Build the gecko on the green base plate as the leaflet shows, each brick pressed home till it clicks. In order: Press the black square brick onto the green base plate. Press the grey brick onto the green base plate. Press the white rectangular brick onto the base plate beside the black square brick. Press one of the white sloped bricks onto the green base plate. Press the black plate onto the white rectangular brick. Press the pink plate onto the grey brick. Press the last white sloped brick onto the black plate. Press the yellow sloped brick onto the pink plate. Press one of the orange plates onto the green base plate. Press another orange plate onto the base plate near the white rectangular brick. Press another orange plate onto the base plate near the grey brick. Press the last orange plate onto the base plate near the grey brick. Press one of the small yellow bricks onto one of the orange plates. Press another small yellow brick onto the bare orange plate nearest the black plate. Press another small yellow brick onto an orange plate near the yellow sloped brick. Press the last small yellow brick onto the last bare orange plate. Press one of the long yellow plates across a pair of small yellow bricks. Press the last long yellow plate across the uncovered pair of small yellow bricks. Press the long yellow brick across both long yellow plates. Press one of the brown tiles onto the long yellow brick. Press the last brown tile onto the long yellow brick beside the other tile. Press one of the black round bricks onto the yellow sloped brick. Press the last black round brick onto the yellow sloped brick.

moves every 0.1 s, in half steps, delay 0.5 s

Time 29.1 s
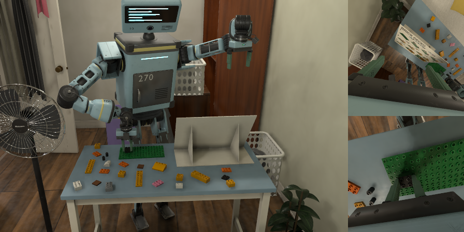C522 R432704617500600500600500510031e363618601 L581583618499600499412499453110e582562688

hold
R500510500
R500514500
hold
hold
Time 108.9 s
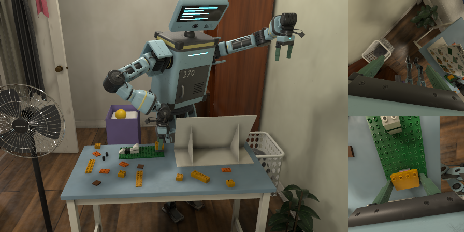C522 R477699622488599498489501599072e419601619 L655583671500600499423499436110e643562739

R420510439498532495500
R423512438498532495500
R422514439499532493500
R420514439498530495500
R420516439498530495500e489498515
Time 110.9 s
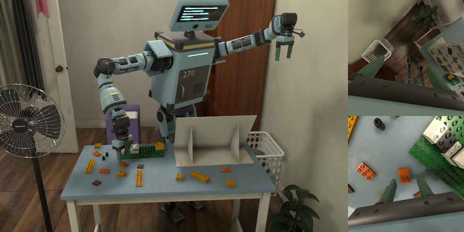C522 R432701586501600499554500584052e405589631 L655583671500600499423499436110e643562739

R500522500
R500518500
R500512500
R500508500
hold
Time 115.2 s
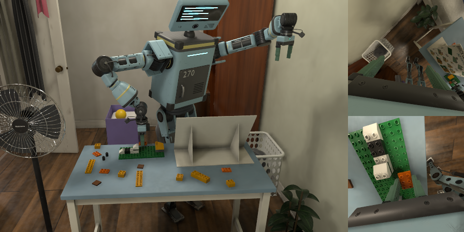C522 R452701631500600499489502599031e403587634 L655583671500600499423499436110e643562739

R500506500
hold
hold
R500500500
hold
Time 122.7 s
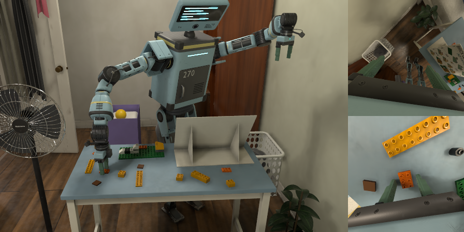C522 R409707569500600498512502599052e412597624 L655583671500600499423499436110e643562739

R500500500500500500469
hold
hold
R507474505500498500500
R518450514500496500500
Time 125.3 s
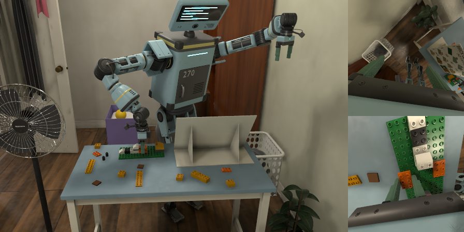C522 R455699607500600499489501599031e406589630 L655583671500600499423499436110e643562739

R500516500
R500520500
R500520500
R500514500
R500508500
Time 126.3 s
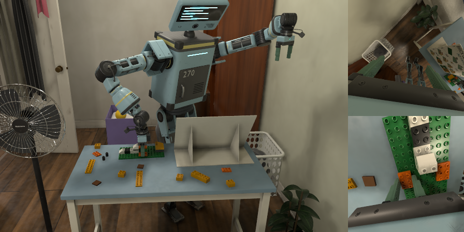C522 R455704607500600499489501599031e408592628 L655583671500600499423499436110e643562739

R500500500
hold
R500500500500500500510
R500500500500500500508
hold
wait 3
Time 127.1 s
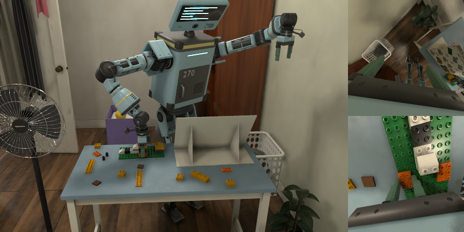C522 R455705607500600499489501599032e408592628 L655583671500600499423499436110e643562739

R500486500
R500474500
R500478500
R500490500
hold
hold
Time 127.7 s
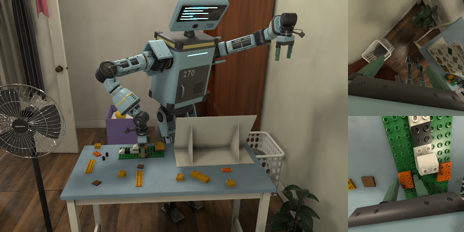C522 R455704607500600499489501599039e408591628 L655583671500600499423499436110e643562739

R500500500500500500474
hold
hold
hold
hold
R500506500
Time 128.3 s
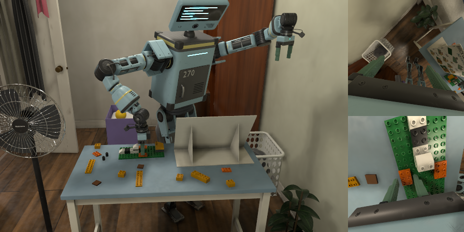C522 R455701607500600499489501599039e407590630 L655583671500600499423499436110e643562739

R500510500
R500512500
R500510500
R500510500
R500516500
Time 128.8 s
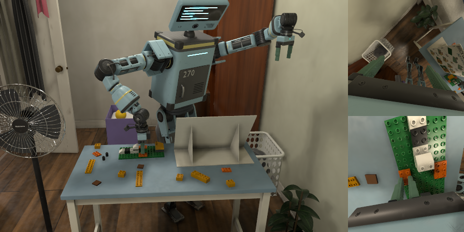C522 R455702607500600499489501599013e407590629 L655583671500600499423499436110e643562739

R500520500
R499522502
R499522502
R499520502
R499512502501500498500
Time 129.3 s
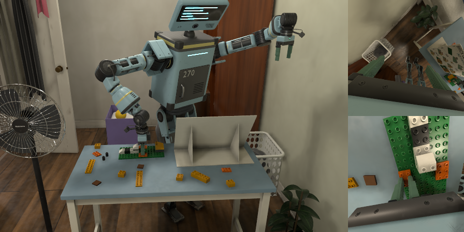C522 R455703607500600499489501599013e408591629 L655583671500600499423499436110e643562739

R499504502
R500502500
hold
hold
hold
R500472500
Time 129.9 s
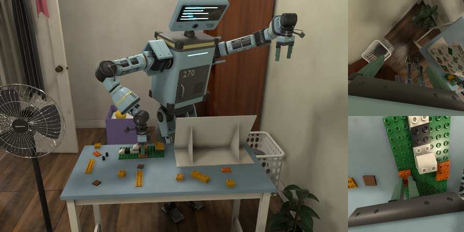C522 R455704607501600499489501599013e408591629 L655583671499600499423499436110e643562739

R496444500500502500539
R479428502500508500500e465458544
R460430507500518500500
R431456509500526500500
R406486511500532500500
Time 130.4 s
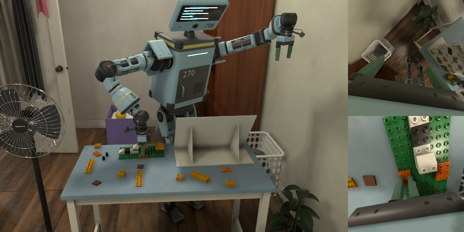C522 R455702607501600499489501599013e407590629 L655583671500600499423499436110e643562739

R395504511500536500500
R393508510500536500500e483472543
R395510511502536501500e486480537
R395510511500534500500
R395510511500534500500
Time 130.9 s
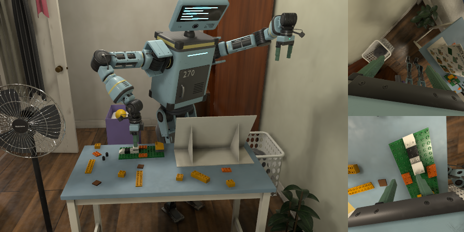C522 R440688609500600499507501600052e398578643 L655583671500600499423499436110e643562739

R394512513500534500500
R397514510500536500500
R404518510500534500500e489516519
R417528510500530500500
R438536506500524500500
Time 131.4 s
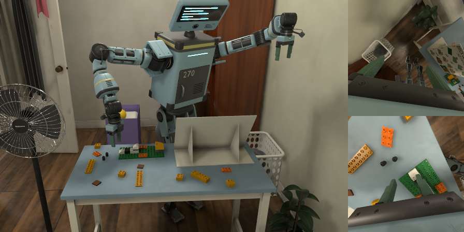C522 R412691611500600499540501592052e395572652 L655583671500600499423499436110e643562739

R467536501499514502500
R489530500499506502500
R499516502
hold
R497500501
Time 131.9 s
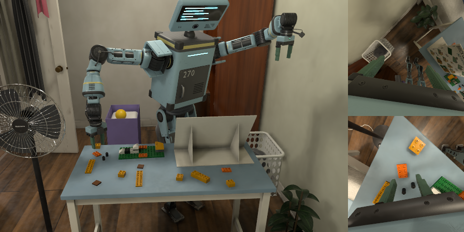C522 R390696614501600499563500578052e393575656 L655583671500600499423499436110e643562739

hold
hold
R503510499500506500500
R502520501500512500500
R502524501500510500500
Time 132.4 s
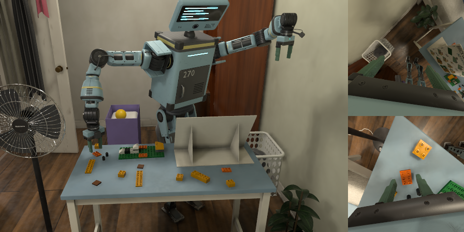C522 R387701614500600498567501575052e393579653 L655583671500600499423499436110e643562739

R500522500
R500516500502502501500
R500512500
R500508500
R500504500
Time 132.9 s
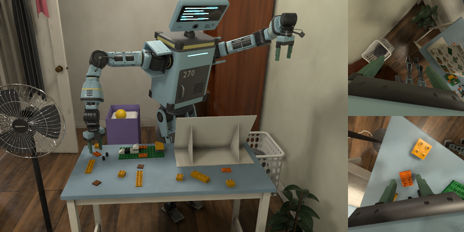C522 R387705614500600498571501571052e394582651 L655583671500600499423499436110e643562739

R500502500
hold
hold
R500500500500500500460
R500500500500500500460
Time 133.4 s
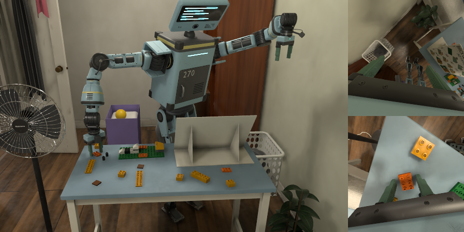C522 R387708614500600499571501570052e395584648 L655583671500600499423499436110e643562739

R500500500500500500460
R500500500500500500462
hold
hold
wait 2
R502474501500496500500
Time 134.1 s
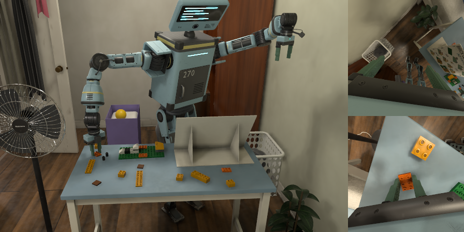C522 R387708614500600499571501570031e395584648 L655583671500600499423499436110e643562739

R505444502500490500500
R519422506500482500500
R539418511500476500500
R563430515500472500500
R582448518501472498500e504454521
R595472522501472498500e506472507
R599488524500472500500e506486492
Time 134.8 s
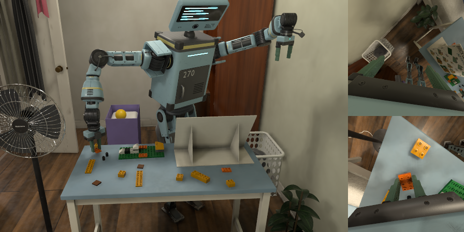C522 R389698615500600499566501575031e393576654 L655583671500600499423499436110e643562739

R602496525500472500500e505498485
R602498525501472498500e504510482
R602502527501472498500e503520477
R602500525500472500500e503528473
R602500525500472500500e506534466
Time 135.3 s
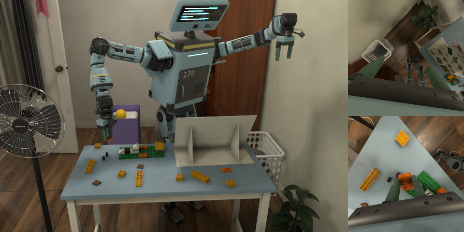C522 R410686620499600499544501590031e394565658 L655583671500600499423499436110e643562739

R601500524500472500500e510540456
R599502524500472500500e516546448
R599504524500472500500
R596516525503472499500
R586526522501474498500
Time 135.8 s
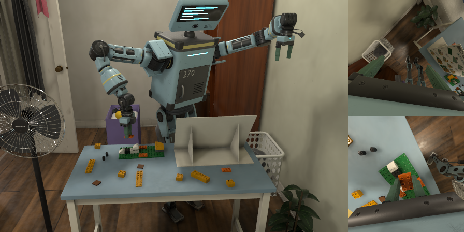C522 R438685627500600499520501598031e395571651 L655583671500600499423499436110e643562739

R556544516500482500500
R523556508500490500500
R505552502
R500536500
R500516500
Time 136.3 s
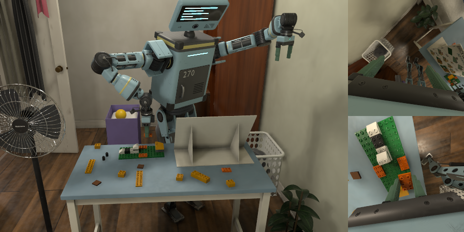C522 R464689633500600499494501600031e403586634 L655583671500600499423499436110e643562739

hold
R500500500
hold
hold
R500500500
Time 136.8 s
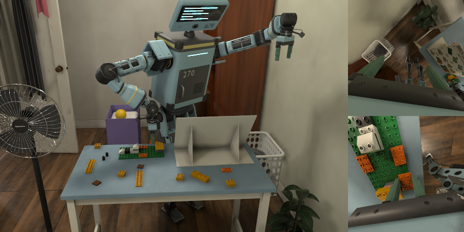C522 R467700634500600499490501599031e409594627 L655583671500600499423499436110e643562739

R499502497
R500504491
R500508491
R501514494
R500518500
R500520500
R500518500
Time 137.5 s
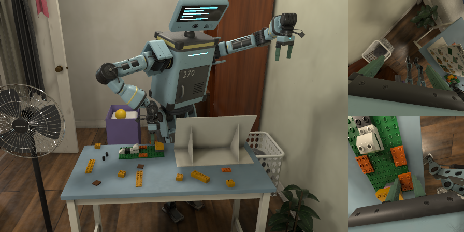C522 R467700633500600499490501599031e409594627 L655583671500600499423499436110e643562739

R500512500
R500506500
R500506500
R500506500
hold
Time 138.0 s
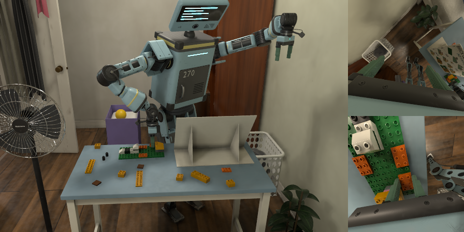C522 R467704632500600499490501599031e410596626 L655583671500600499423499436110e643562739

hold
R500502500
R500500500
hold
R500500500500500500510
R500500500500500500508
hold
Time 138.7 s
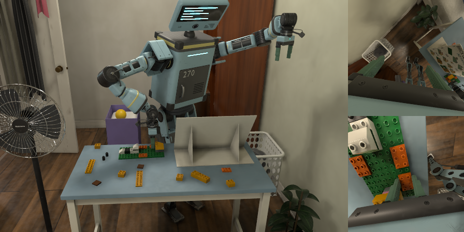C522 R467706632500600499490501599031e411597625 L655583671500600499423499436110e643562739

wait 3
R500486500
R500472500
R500476500
R500490500
hold
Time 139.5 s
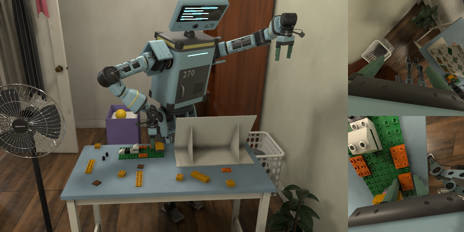C522 R467706632500600499490501599039e411597625 L655583671500600499423499436110e643562739

hold
R500500500500500500474
hold
hold
hold
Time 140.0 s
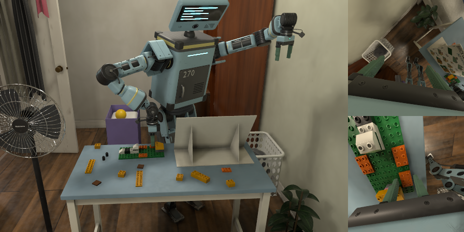C522 R467701633500600499490501599039e410595627 L655583671500600499423499436110e643562739

R500502500
R500508500
R500512500
R500510500
R500510500
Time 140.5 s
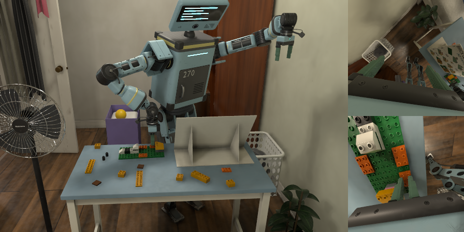C522 R467701632500600499490501599013e410595627 L655583671500600499423499436110e643562739

R500512500
R500518500
R500522500
R500522500
hold
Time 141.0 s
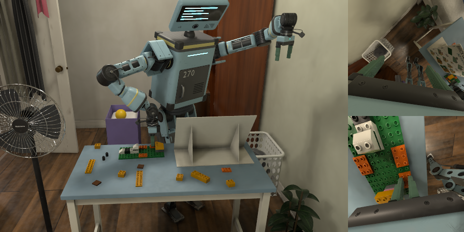C522 R467703632500600499490501599013e410596626 L655583671500600499423499436110e643562739

R500516500
R500506500
R500502500
hold
hold
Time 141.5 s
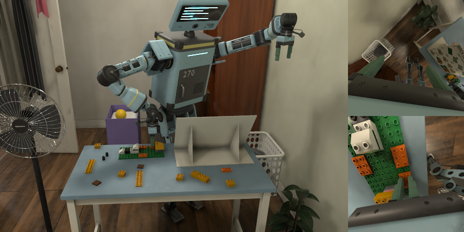C522 R467704632500600499490501599013e411596626 L655583671499600499423499436110e643562739

hold
hold
R500472500
R501442498
R500424480
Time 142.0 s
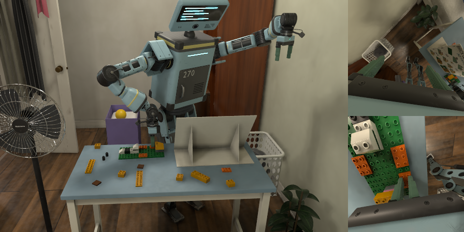C522 R467704632500600499490501599013e411596626 L655583671500600499423499436110e643562739

R498422460
R497440431
R499466408
R498482394
R499490397
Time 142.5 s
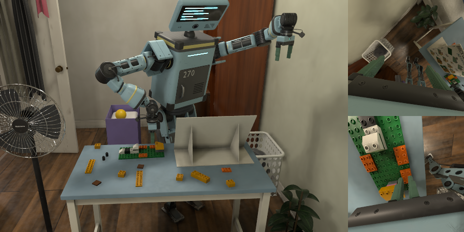C522 R467696632500600499490501599013e408593628 L655583671500600499423499436110e643562739

R499502412
R497516431
R498526460
R498528484
R499520497
